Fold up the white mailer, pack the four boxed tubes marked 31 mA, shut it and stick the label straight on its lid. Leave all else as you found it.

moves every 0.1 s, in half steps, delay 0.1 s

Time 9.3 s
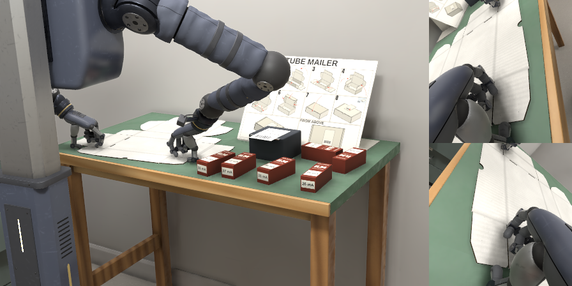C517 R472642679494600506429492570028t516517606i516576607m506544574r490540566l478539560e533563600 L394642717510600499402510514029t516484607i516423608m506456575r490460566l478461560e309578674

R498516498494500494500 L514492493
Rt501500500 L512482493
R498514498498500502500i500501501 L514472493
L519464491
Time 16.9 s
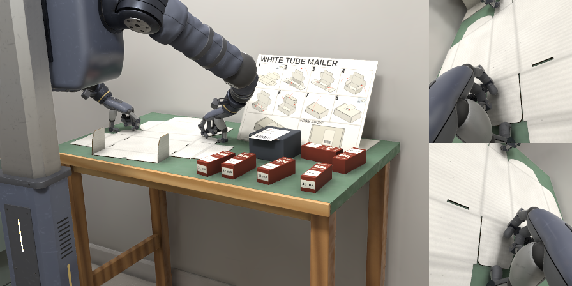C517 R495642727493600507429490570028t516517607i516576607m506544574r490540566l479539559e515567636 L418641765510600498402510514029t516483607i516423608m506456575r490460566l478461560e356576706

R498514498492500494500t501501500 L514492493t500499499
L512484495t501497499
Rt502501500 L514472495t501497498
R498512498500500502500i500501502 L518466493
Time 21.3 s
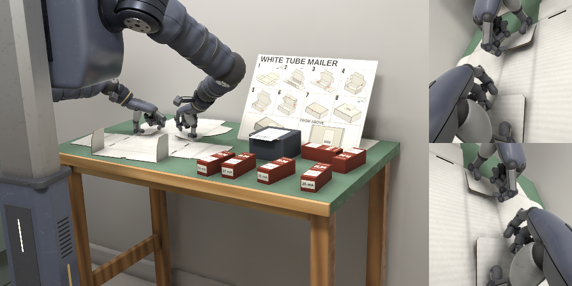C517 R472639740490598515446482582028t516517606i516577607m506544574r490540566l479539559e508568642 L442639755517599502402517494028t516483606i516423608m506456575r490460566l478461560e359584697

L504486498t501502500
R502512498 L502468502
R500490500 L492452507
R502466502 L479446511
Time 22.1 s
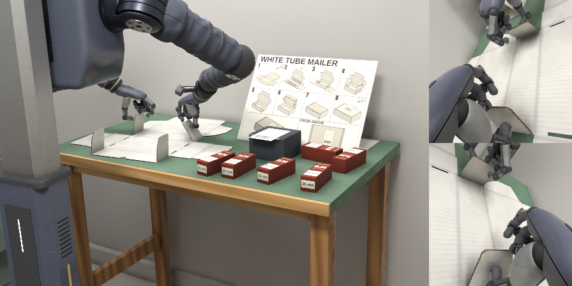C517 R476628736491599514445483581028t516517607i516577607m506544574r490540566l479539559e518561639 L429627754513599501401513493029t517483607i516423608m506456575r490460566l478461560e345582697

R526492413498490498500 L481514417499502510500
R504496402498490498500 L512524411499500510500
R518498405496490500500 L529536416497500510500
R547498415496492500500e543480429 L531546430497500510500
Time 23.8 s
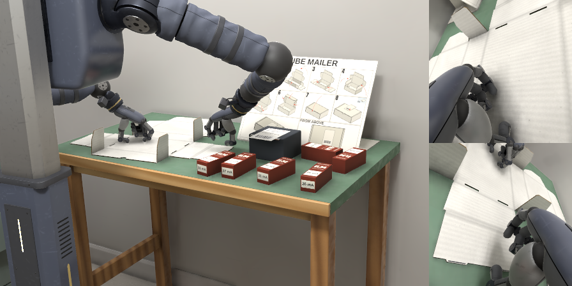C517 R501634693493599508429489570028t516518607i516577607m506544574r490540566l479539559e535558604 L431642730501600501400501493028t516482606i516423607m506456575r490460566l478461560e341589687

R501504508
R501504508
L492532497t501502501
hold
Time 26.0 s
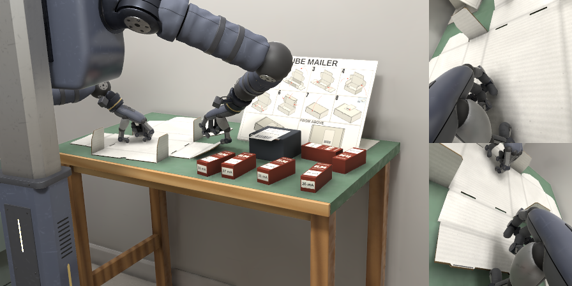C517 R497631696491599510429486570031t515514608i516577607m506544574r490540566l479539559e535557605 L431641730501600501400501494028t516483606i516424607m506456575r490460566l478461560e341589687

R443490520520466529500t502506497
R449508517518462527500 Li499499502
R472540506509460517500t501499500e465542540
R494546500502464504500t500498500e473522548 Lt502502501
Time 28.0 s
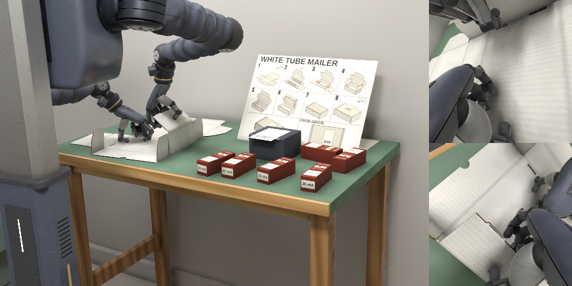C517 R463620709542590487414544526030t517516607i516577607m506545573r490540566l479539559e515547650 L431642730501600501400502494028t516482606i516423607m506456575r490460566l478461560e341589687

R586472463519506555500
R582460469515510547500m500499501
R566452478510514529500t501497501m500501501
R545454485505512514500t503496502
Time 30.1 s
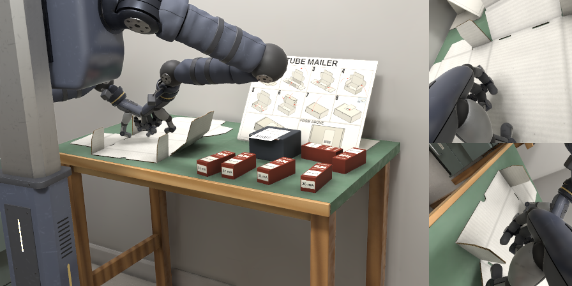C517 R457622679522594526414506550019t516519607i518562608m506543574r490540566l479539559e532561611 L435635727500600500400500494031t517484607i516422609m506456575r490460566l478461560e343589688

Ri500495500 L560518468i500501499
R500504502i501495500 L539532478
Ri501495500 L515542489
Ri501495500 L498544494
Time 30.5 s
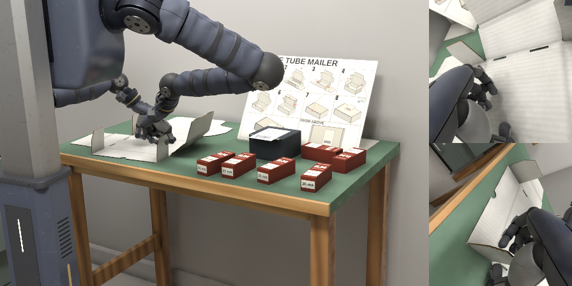C517 R457628679523594526414507551016t516519607i519556608m506543574r490540566l479539559e530564610 L448639720500600500400500495028t516483606i516423608m506456575r490460566l478461560e353592686

Rt500502500i500499499 L492536497
Rt501507499i501496497m500500498r500501499l500500499 L490532497
Rt501505500i500498500m500501500r500501500l501500500
Rt501505500m500500501 Li500501501
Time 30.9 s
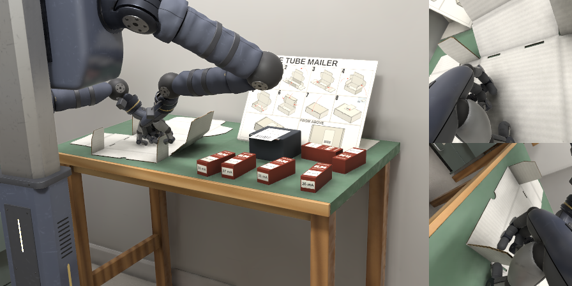C517 R456628679523594527414507551009t517523606i520552606m506543573r490540565l479539559e530564610 L447642720501600501400501494027t516482606i516423607m506456575r490460566l478461560e353592685

Rt500505500m500500501r500500501l500500501 Lt501502501
hold
Rt500505500 Li500502501
Rt500505500 Li500502502
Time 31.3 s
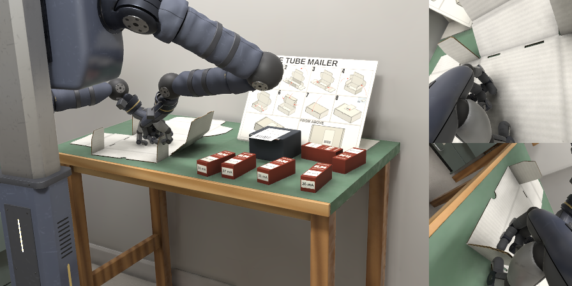C517 R456628679523594527414507551003t517529606i519551608m506543574r490540566l479539560e530564610 L447642720501600501400501494027t516482606i516423607m506456575r490460566l478461560e353592685

Rt500505500
Rt500505500 Lt501502501
Rt500505500 Lt501502501
Rt500502499i500498499
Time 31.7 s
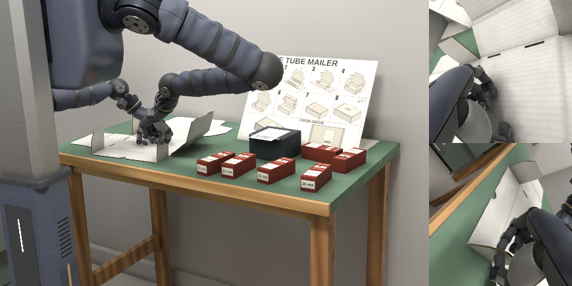C517 R456628679523594527414507551000t517535607i519551608m506543574r490540566l478539560e530564610 L448642720501600501400501494028t516482606i516423607m506456575r490460566l478461560e353592685

Rt501507496i501492495m500500498r500500498l501500498 L492532497t501502501
R505496510498500502500t502512493i503487491m500500497r500500497
R511490521494500502500t502515491i502485489m500500497l501500497 Lt501503501
R518484533490500501500i500486489m500500497r500500497
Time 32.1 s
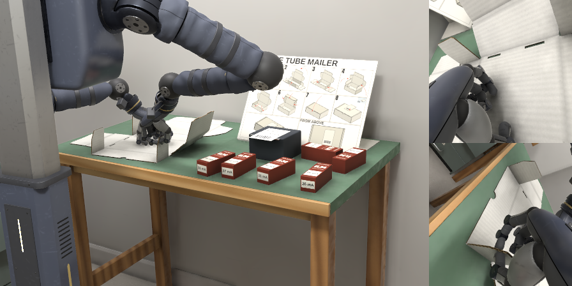C517 R456628679522594526414506551000t518536606i522551608m506544572r490540565l479539558e530564610 L448642720501600501400501494028t516482606i516423607m506456575r490460566l478461560e353592685

R525482548488502501500t503516491i503485489m500500497r500500497l500500497
R528486558486502503500m500500497r500500497 Lt502503501
R532494564484502503500i503486490m500500497r500500497l500500498
R536506566484502503500m500500497r500500497l500501498 Li500501502
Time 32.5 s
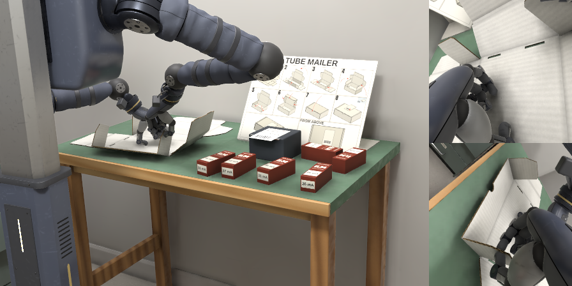C517 R460624686520596518414509550000t518536606i519550607m506544569r490540561l479539555e531558618 L448642720501600501400501494028t516483606i516424607m506456575r490460566l478461560e353592685

R536518566484502503500
R530526558484502503500m500500497r500501498l500501498
R527532550486502501500
R522534539490500501500 Lt502502501
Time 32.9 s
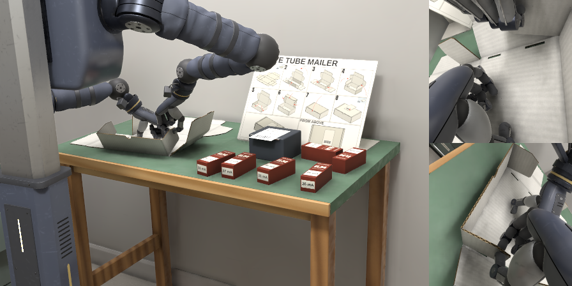C517 R466627699517598505414512550000t518536606i519550608m506544565r491541558l479541553e528555629 L448641720501600501400501494028t516483606i516424608m506456575r490460566l478461560e353592685

R516530529492500501500m500501498r499501499l500501499e484502525
R509522519494500500500
hold
Rt501515492r500501499 Li500500501
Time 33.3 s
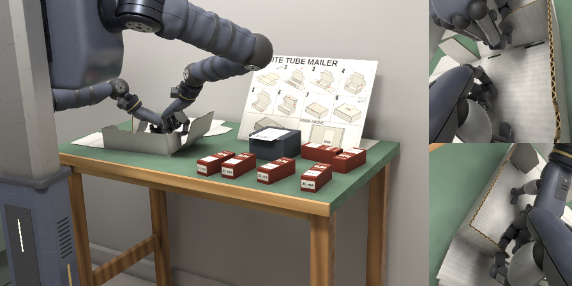C517 R468631703516599500414514549000t518536606i519550608m506545563r490542557l478541552e526555632 L448641720501600501400501495028t516483607i516424608m506456575r490460566l478461560e353592685

hold
Li500499501
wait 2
Rt501509496i502491495 L490534497
Rt500501500i500499500 L490536497
Rt500499500i500501500
Rt500497500i500503500
R504506506t500496500i500504500 Lt503502501
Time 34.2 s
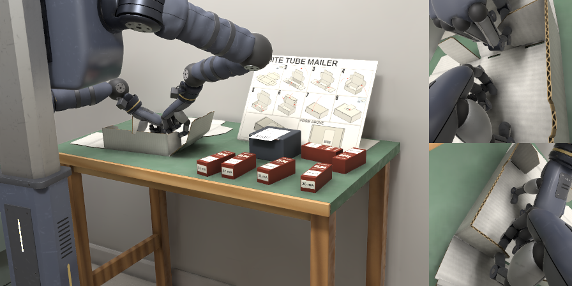C517 R468631703516599500414514549000t518535606i519551608m506545562r490542556l478542551e526555632 L448642720501600501400501494028t516482606i516423607m506456575r490460566l478461560e353592685

R505504508t500493501i499510500m500499502r500499502l500499501 L490534497
R505500510t499490499i498517500m500499506r500499504 L494518496t503502500
R505498512t499492500i498514500m500500507l501498505 L496496496
R505496514t500497500m500500506r500499506l500500504 L488468501498504500500
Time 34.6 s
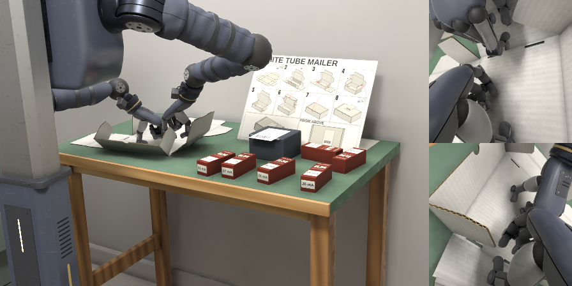C517 R469632704517599500414515549014t517525606i518565608m506544566r490541559l478541552e525555633 L448641720500600501400500495028t517483607i516423607m506456575r490460566l478461560e353592685

R507494514500502500500m500500506l500499503 L475442510500506496500t499501500i500500501
R505494516502514502500t500501500r500499505l500500502 L450450525500506496500t498499500i500500499
R503496520502528504500r500500502 L428476535498508496500t498499500
R493498520504536504500m500500501r500500502l501500502 L415492545498508496500
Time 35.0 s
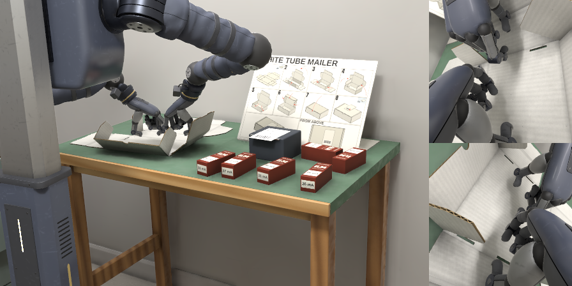C517 R471630708515599499417513555017t517524606i517570608m506544573r490540565l478540557e525555633 L440632723502600500400502499029t517483607i516423608m506456575r490460566l478461560e343588689

R483498517504538504500 L413494549498506496500
R477498511504540506500 L411496548500506498500t499500500
R476498506504540506500l500500501 L411496548500508498500
R474498504504542506500 L411496546500508496500
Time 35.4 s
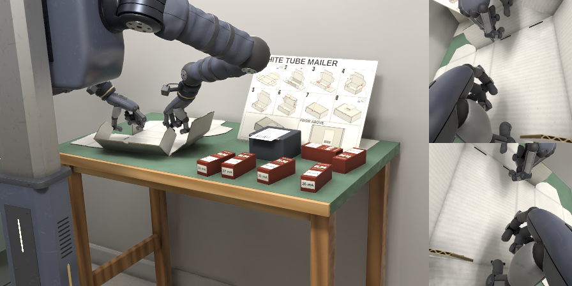C517 R468630711512599498433510574017t517524606i517570608m506544574r490540566l479540558e524558633 L424631732504600500400504503028t517483607i516423608m506456575r490460566l478461560e333584690

R474498506504542506500 L411496546498506496500
R474500506504542506500 L411498546498506498500
R474500506506540506500 L415496547500508498500
R476498504506540506500 L419498543500508498500
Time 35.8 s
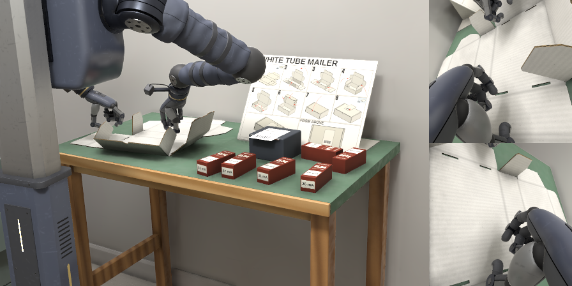C517 R462629712506600497459505591017t517524606i517570608m506544574r490540566l479540559e520565631 L405630742507600499401507508029t516483607i516423608m506456575r490460566l478461560e324578691

R478498505504542506500e474532498 L427502539500506496500
R478498505504542506500 L448516529500506496500
R482500505504538504500 L467530516500506498500
R490500501502524502500 L486524507500504500500
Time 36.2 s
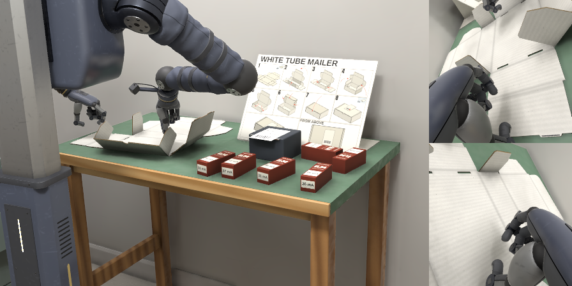C517 R457629713501600500488500599017t517524606i517570608m506544574r490540566l479540559e515572631 L389631750510599499401510514029t516483607i516423608m506456575r490460566l478461560e320575692

R496500500 L496508502500502500500
hold
hold
hold
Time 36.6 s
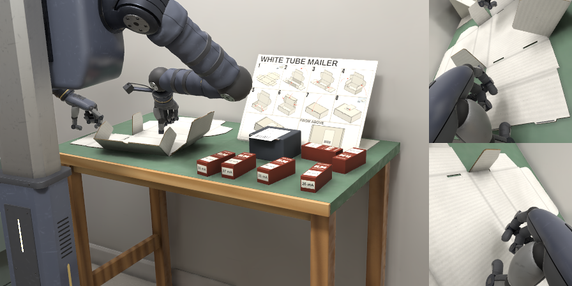C517 R455629714500600500499500600017t517524606i517570608m506544574r490540566l479540559e512575631 L388634751511599499402511516029t516483607i516423608m506456575r490460566l478461560e321575692

hold
R500500498
R498500494
hold
hold
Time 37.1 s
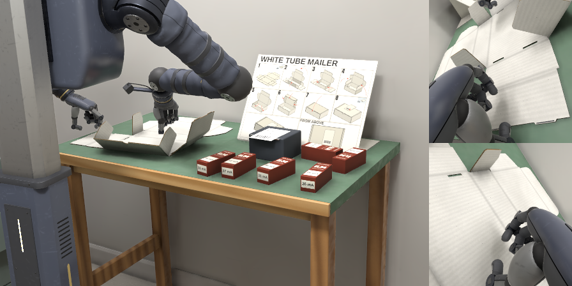C517 R455629713500600500498500600017t517524606i517570608m506544574r490540566l479540559e512575630 L388634751511599499402511516029t516483607i516423608m506456575r490460566l478461560e321575692

R500500500
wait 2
Rt501497505i500504507m500500506
Rt501487514i501516515m499502523
Rt500475517i503528516m498525543
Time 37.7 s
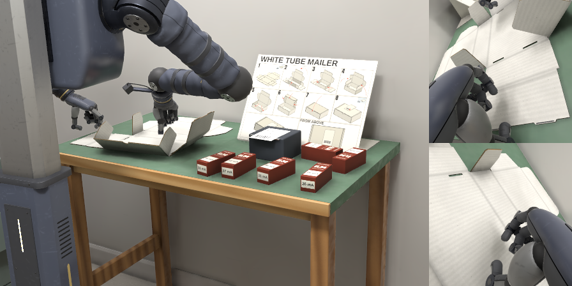C517 R455629713500600500498500600024t518520613i517576616m506543583r490540566l479540559e512575630 L388634751511599499402511516029t516483607i516423608m506456575r490460566l478461560e321575692

Rt500470511i504527509m499557543
Rt500478503i506518501m501558526
Rt498489499m502534506
Rt497495499m501514499
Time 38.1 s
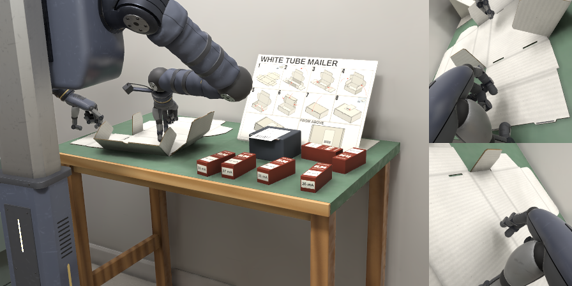C517 R455629713500600500498500600095t518491624i522604625m505598626r490540566l479540559e512575630 L388634751511599499402511516029t516483607i516423608m506456575r490460566l478461560e321575692

Ri501501500
hold
L500502500
R500514500 L498516500
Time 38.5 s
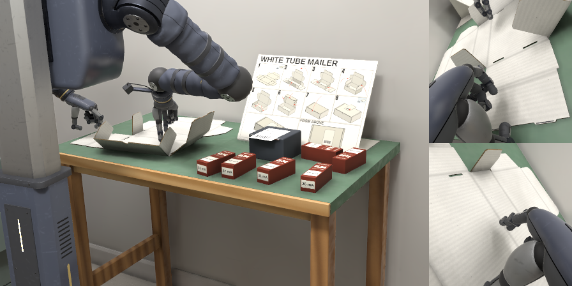C517 R455629713500600500498500600096t515488623i524605625m506606625r490540566l479540559e512575630 L388634751511599499402511516029t516483607i516423608m506456575r490460566l478461560e321575692

R500532500 L496536500
R498542498 L496542500
R500542498 L500532498
R500536496 L506516496
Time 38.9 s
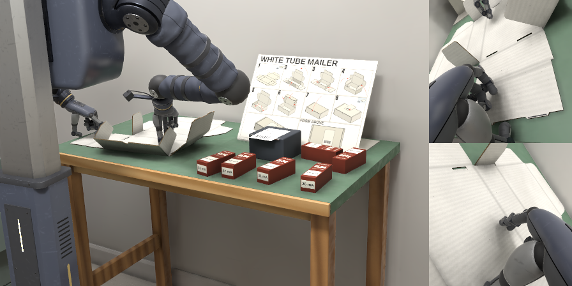C517 R455637713500600500498500600096t515488623i524605625m506606625r490540566l479540559e510578629 L387642751511599498402511516028t516483607i516423608m506456575r490460566l478461560e324578692

R501530492 L510506493
R503528490m501501501 L515506491
R503526492494500502500t501500500 L516506495
Rm502499502 L514498495t501499499
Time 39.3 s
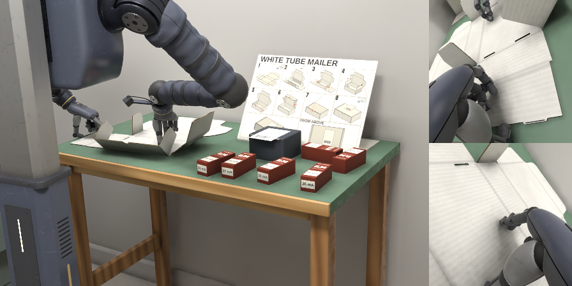C517 R454638712500600503498497600096t514488623i524605625m505607624r490540566l479540559e509579628 L389641750510599499402510515030t515484607i516423608m506456575r490460566l478461560e325578691

L514488495
L514476495t502497498
Rt502500500m503500502 L518466495t503496498
L525462490498500496500
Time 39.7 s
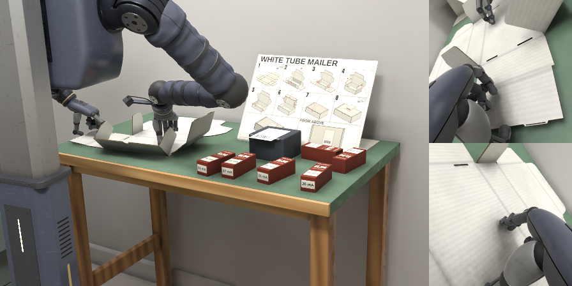C517 R454638713500600503499497600096t514487623i524605625m505606625r490540566l479540559e510579628 L389638750510599499402510516031t514485608i516423608m506456575r490460566l478461560e323578691

L531460486497500492500t504495497
Rt503500501m503500502 L537464480495508484500
R502528494 L544470475492518473500t504494497
L546482471488528467500
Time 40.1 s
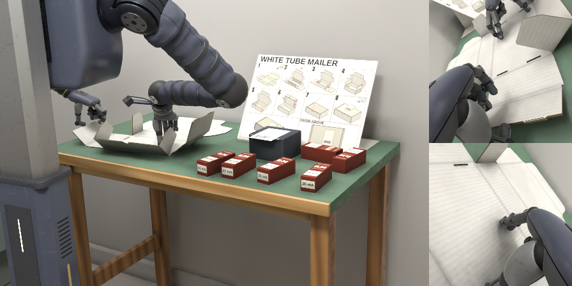C517 R454637713500600503499497600096t514488623i524605625m505607625r490540566l479540559e510579628 L393629748518598498404518520029t516483606i516423608m506456575r490460566l478461560e322576691

Rm504500501 L546496469486536465500
L532524476490540475500
Rm503499501 L509546491495540490500t501502501
L496546498500532502500t500503501
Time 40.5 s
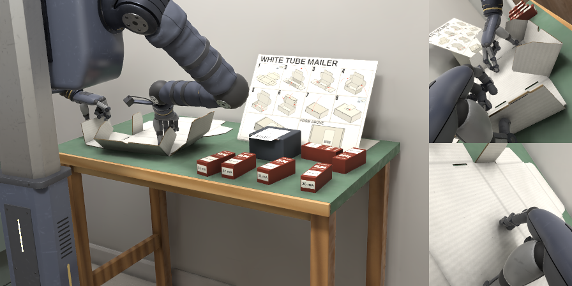C517 R455637713500600504499496600096t516488623i524605625m507606625r490540566l479540559e510579627 L400629742534593484417537541024t518479605i516423608m506456575r490460566l478461560e330579694

L500536498504522506500
L506508494505514508500t499502500
Rm502500501 L512478493507512510500t498502500
L529456488513510519500
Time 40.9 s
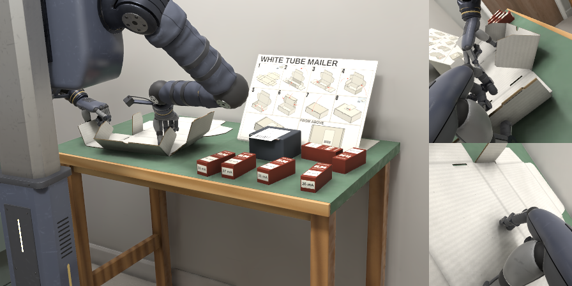C517 R455637713500600504499496600096t516487623i524605625m507606625r490540566l479540559e510579627 L400633740527595482423532555027t518482606i516423608m506456575r490460566l478461560e337578698

Rm501500501 L545446481520504529500
Rt501501500 L560450474528500540500t498500500
L570462466535500550500
L579480463541500555500
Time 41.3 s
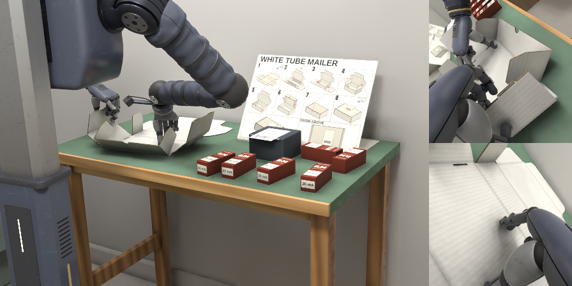C517 R455638713500600503499497600096t515488623i524605625m506606625r490540566l479540559e510579628 L408623736502600498420503560030t517484607i516423608m506456575r490460566l478461560e334576700

L581498463543500555500t498498499
Rm502500502 L570512470537500546500t497497499m500501499
L553520479528500536500t497496498
Rt503500500 L529518490515500519500t496495498
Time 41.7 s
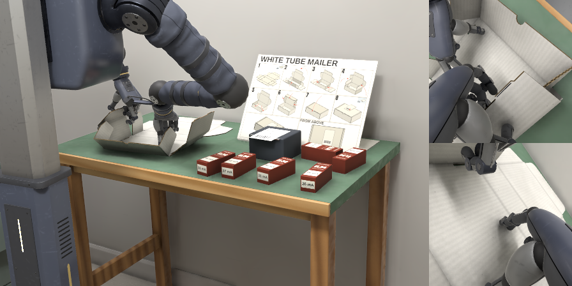C517 R455637712500600503499497600096t515488623i524605625m506607625r490540566l479540559e510579628 L421621729466590526428457554032t518486607i516423608m506455575r490460566l478461560e348574706

Rt503500500 L504510502500500502500m501502499
Rt504500500 L471500518483500481500t495495498
L440488534470500462500t495495498
R498516500t503501500e501494508 L423476545467496454500m500502501
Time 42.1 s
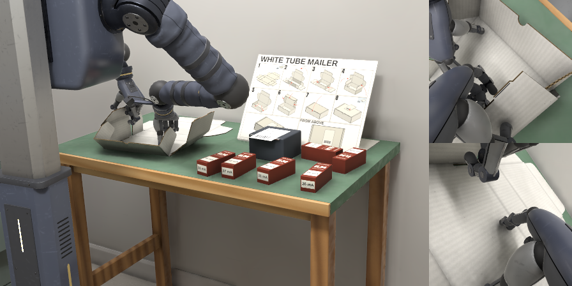C517 R455637712500600504498496600096t516488623i524605625m507607626r490540566l479540559e510579628 L418620730472594521425465556028t515482606i516423608m507456573r490460566l478461560e345574705

R498500504m501499501 L421466551469492456500
R498488506t504502500 L433454546476488468500t501500500m500500501
R500478504t499501501 L448448533487486483500t503502501m500499500
R502478500t497499500m500500499 L469460516494490494500t503503501
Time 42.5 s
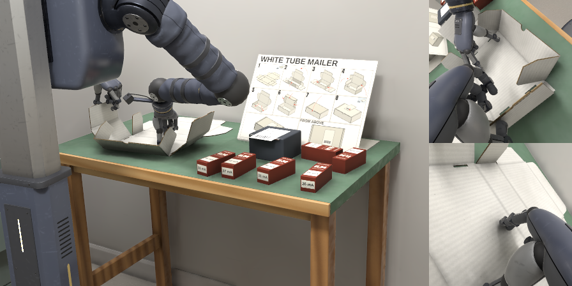C517 R454636713500600501498499600096t520489623i524605625m508606626r490540566l479540559e510578629 L406612739494600504416493554025t514480605i516423608m507457574r490460566l478461560e332571703

Rt496499500m499500499 L488482503
L498498500500500500500
R502500502t499499500
hold
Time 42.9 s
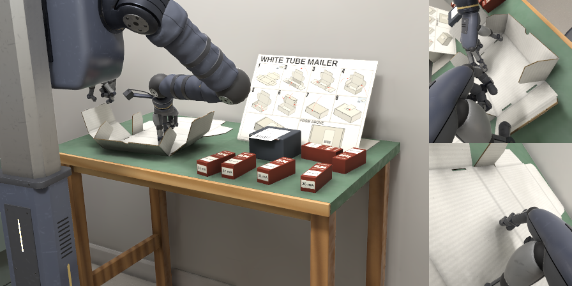C517 R455634713499600500498500600096t515488623i524605625m507606626r490540566l479540559e511576630 L403608740496600503415495552028t516482606i516423608m507457574r490460566l478461560e328569703

hold
hold
R498490500500496500500t500506502i500494501m500495500 L520500525502496500500t501495500i501505500
R496482500500492500500t500512502i500488501m500488500 L543500555504492498500
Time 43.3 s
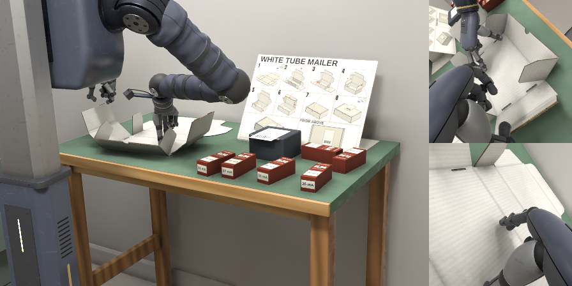C517 R455633713499600500498500600096t515488623i524604625m507606626r490540566l479540559e511576630 L403609740496600503415495552028t516482606i516423608m507457574r490460566l478461560e328569703

R492484501500490500500t500511501 L557500574506492498500i500505500
R484490503500490500500t500511500i500494499m500489500 L563502580508492499500i500505500
R476492502500490500500t499509500i500493499m500489500 L574512571508492499500t500499500i500505500
R474494502500490500500t499503500i500501500m499500500 L579528555506492498500t500499500i501505500
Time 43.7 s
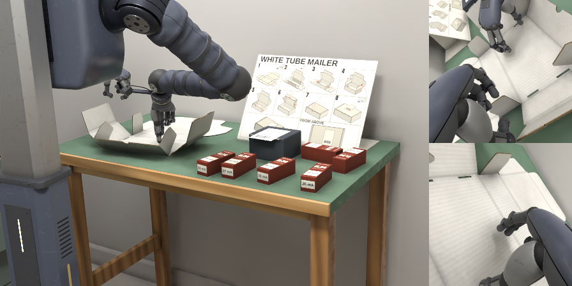C517 R452630714500600500491500600075t515502625i524591626m507592626r490540566l479540559e512575631 L416609756497600507412494546019t517477606i517430608m507457574r490460566l478461560e343568710

R476496502500490500500t500507500i500497500m500497500r500500499 L576550533506492498500t499504500i500505500
R476498504500492500500t500501500m500496500r499500500 L563570516506492498500i500505500
R474500504500492500500t500503500i500498500m500495500r499500500 L536578504506496498500i501505500
R472500502500490500500t500502500i500497500m500497500r500500501 L510572499i501505500
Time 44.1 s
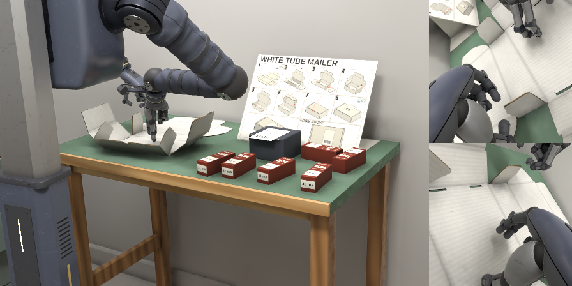C517 R447629714500600500484500599065t515507625i524588626m506586626r490540566l479540559e509574634 L431620763497599510409493541019t516480606i518436608m507457574r490460566l478461560e360568712

R472500502500490500500r501500500e491494515 L498546498i500505500
R472500502500490500500 Li500505500
R476502504500490500500t500506499m500496499r500500499 L500502500i500505500
R476506502500490500500t501516498i500494499m500491498r500500497l500500498 Li500505500
